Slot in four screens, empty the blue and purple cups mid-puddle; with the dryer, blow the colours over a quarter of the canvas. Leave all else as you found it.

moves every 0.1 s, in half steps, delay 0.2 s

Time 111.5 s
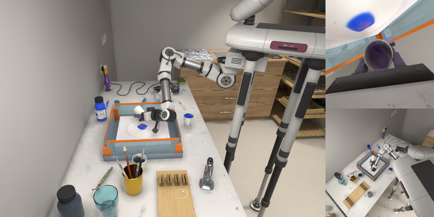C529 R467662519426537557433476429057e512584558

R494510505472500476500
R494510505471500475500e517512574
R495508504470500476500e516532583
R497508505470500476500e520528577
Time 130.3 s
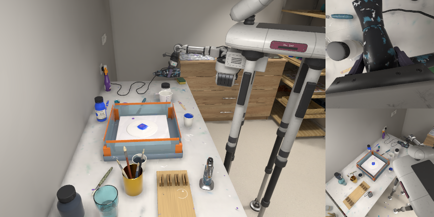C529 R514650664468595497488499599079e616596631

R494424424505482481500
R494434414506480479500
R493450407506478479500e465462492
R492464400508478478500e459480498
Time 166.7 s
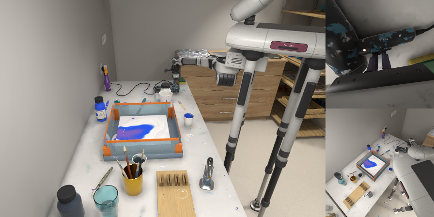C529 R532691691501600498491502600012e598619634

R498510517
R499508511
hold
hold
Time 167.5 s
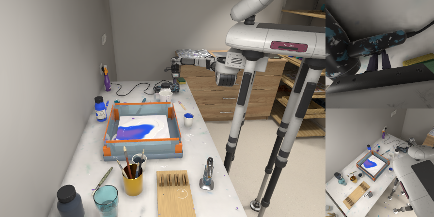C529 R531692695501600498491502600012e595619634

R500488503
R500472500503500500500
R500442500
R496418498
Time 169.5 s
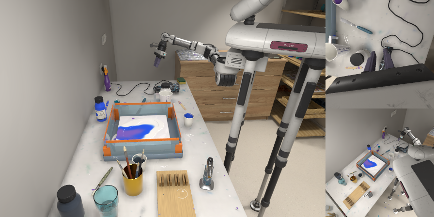C529 R486631654465592481452500588022e587598633

R457462460493490511500
R475478476497494505500
R488488489498496504500
hold
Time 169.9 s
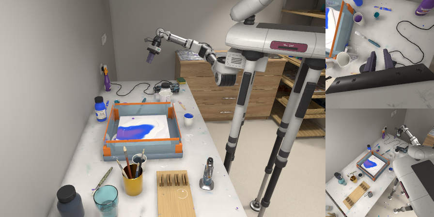C529 R475621644460587473444500583022e579597632

hold
hold
hold
R500502500500500500540
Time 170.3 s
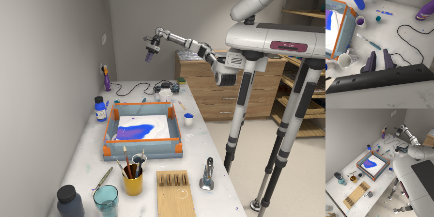C529 R474620643459587472443500582022e579597632

R500500500500500500540
R500500500500500500540
R502500499500500500540
R500500500500500500540
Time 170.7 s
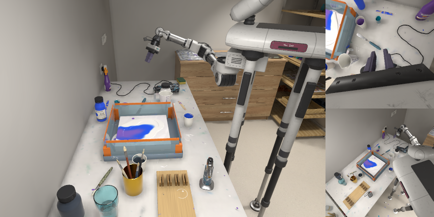C529 R474620643459587472443500582022e579597632

R501500502500500500533
R500500500
hold
hold
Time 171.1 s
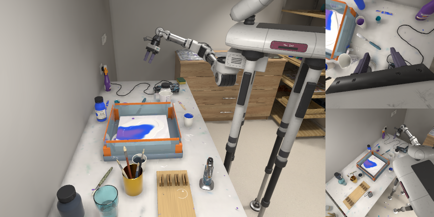C529 R474620643459587472443500582062e579597632

hold
hold
hold
hold
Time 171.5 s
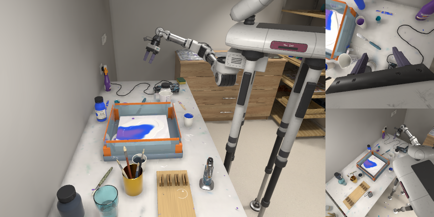C529 R474620643459587472443500582071e579597632

hold
hold
hold
hold
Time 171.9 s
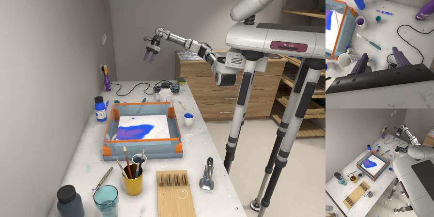C529 R474620643459587472443500582071e579597632

hold
hold
hold
hold
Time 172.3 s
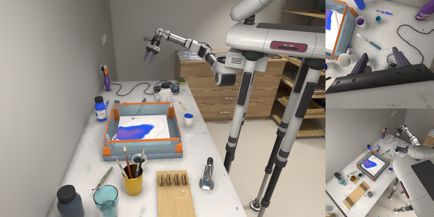C529 R474620643459587472443500582071e579597632

hold
hold
hold
hold
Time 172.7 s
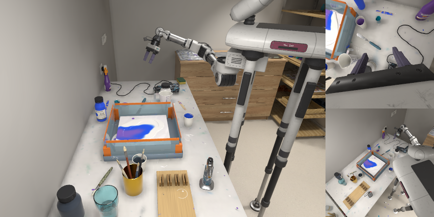C529 R474620643459587472443500582071e579597632

done
